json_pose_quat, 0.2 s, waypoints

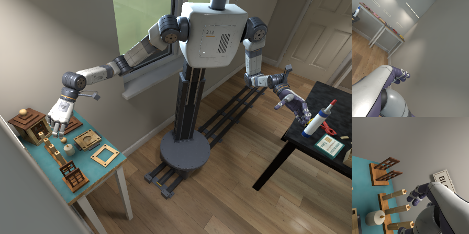R 337 -732 154, 5 -37 -93, 97 -19 13, 54, tips 15 13 124, 24 82 125, 6 82 125, -10 40 65, -21 40 59. L 528 206 319, 69 -71 -13, -72 -69 -1, 96, tips 15 12 123, 21 -106 124, 4 -106 125, -13 -107 122, -28 -104 102. Base. Camera 971 -423 815, -68 21 -70, 22 97 8
{"right": {"position": [0.337, -0.732, 0.154], "rotation": [0.163, 0.764, 0.617, -0.098], "gripper": 0.054, "thumb": [0.015, 0.013, 0.124], "index": [0.024, 0.082, 0.125], "middle": [0.006, 0.082, 0.125], "ring": [-0.010, 0.040, 0.065], "little": [-0.021, 0.040, 0.059]}, "left": {"position": [0.528, 0.206, 0.319], "rotation": [0.254, 0.692, -0.298, 0.607], "gripper": 0.096, "thumb": [0.015, 0.012, 0.123], "index": [0.021, -0.106, 0.124], "middle": [0.004, -0.106, 0.125], "ring": [-0.013, -0.107, 0.122], "little": [-0.028, -0.104, 0.102]}, "base": [0.000, 0.000, 0.000]}

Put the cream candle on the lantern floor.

{"right": {"position": [0.343, -0.737, 0.133], "rotation": [0.178, 0.711, 0.674, -0.094], "gripper": 0.056, "thumb": [0.015, 0.011, 0.124], "index": [0.024, 0.083, 0.126], "ring": [-0.010, 0.041, 0.066]}}
